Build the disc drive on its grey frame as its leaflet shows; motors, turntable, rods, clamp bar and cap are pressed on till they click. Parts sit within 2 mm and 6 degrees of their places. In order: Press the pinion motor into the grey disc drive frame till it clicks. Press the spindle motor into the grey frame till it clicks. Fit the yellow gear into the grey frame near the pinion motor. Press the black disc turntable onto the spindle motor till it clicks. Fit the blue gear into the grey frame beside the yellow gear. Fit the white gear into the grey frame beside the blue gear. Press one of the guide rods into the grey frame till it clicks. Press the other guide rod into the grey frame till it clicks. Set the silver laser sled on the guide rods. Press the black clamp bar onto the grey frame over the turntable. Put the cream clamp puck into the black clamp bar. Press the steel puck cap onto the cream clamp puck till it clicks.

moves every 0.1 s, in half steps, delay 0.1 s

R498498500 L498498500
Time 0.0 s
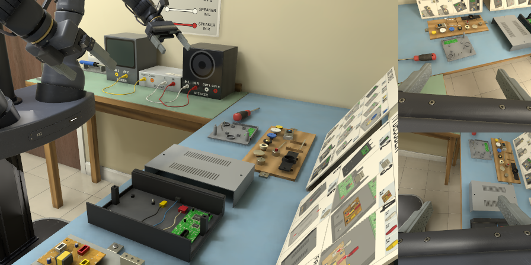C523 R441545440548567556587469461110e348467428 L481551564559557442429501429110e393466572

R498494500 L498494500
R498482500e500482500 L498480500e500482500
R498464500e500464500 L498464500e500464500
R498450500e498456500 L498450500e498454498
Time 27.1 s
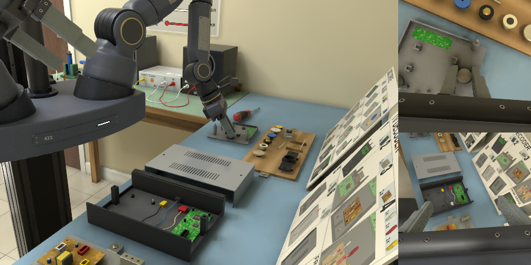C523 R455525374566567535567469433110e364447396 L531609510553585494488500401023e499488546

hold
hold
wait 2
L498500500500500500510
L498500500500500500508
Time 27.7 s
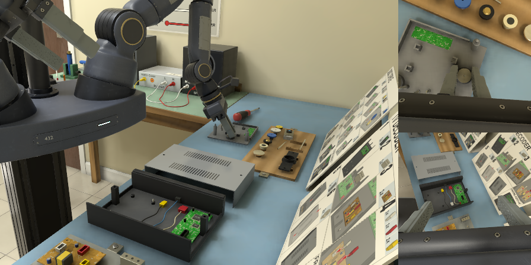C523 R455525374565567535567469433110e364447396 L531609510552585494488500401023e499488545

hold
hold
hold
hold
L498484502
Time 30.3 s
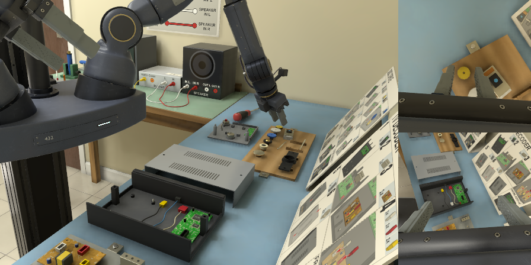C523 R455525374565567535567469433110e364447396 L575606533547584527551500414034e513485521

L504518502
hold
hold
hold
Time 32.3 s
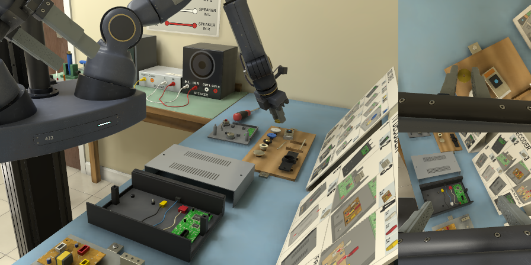C523 R455525374565567535567469433110e364447396 L573603534545584529554500416022e512482520

L365500487500452500500
L355500486500448500500
L351500484500448500500
L359502487500450500500
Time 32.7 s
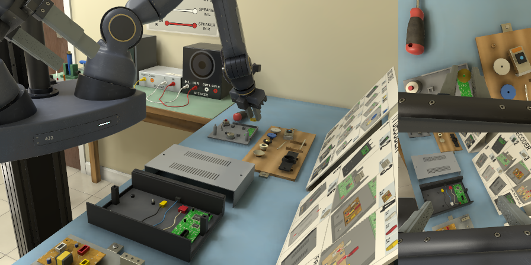C523 R455525374565567535567470433110e364447396 L544602530533584543580499440022e508477521

L391510489500460502500
L428518493500474502500
L466522498500488502500
L488522499
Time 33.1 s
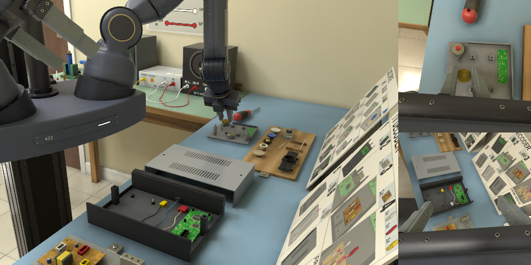C523 R455525374565567535567470433110e364447396 L525603528521584550592500461022e509479521

hold
L498504500
hold
hold
hold
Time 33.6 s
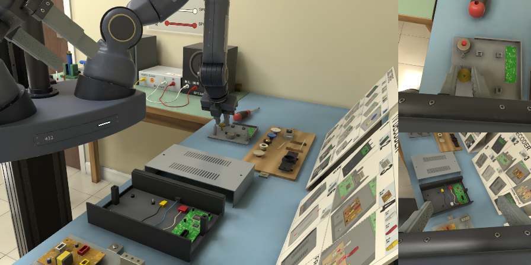C523 R455525374565567535567469433110e364447396 L523607528520584550593500462022e511482521

L500500502
L500504500
L498506500500500498500e503512512
L498506500e503512516
L496506502e501510514
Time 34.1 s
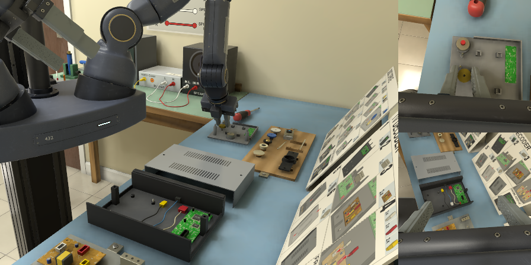C523 R455525374565567535567470433110e364447396 L524608528521584550593500462022e512483522

L498506500e503510508
L498506500e503510508
L498506500e503510508
L498506500e501510510
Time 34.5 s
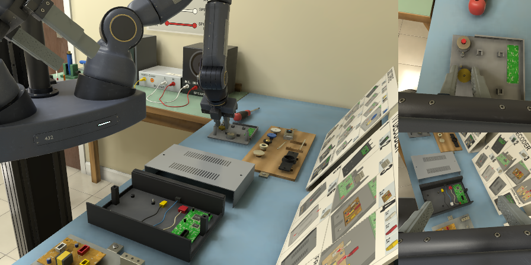C523 R455525374565567535567469433110e364447396 L523609528521584550593500462022e513486524

L498506500e501510510
L498506502e501510510
L498506502e503510508
L498498500e500498498
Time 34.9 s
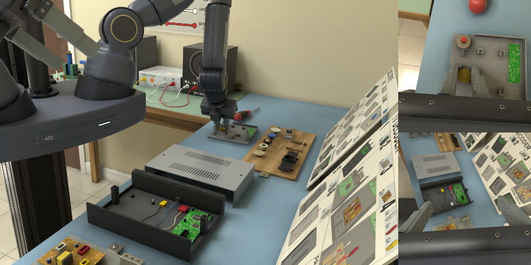C523 R455525374565567535567469433110e364447396 L523610528521584550592500462022e513487526

hold
hold
hold
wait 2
L498498502500500500510
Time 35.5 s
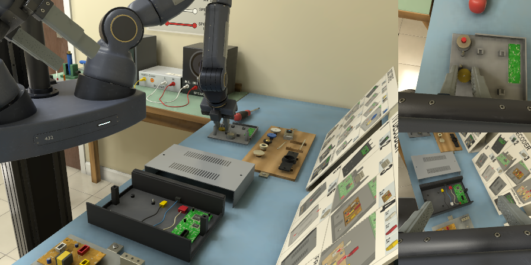C523 R455525374565567535567469433110e364447396 L523610528521584550593500462022e513487526

L498498502500500500507
hold
hold
hold
hold
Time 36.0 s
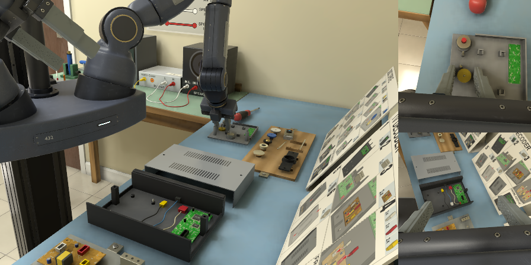C523 R455525374565567535567469433110e364447396 L523610528521584550593500462029e513487526

hold
hold
L498484500
L500468498
L507458492500504500500
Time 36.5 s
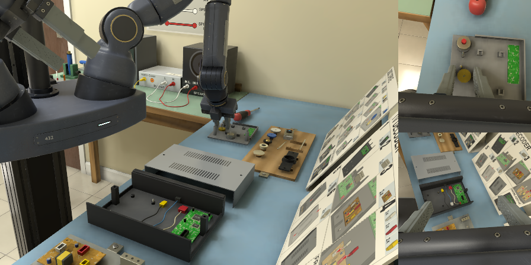C523 R455525374565567535567470433110e364447396 L523608528521584550593500462029e512486525

L517460485500510500510
L542474465498524500500
L566492444498538502500
L585498428498548502500
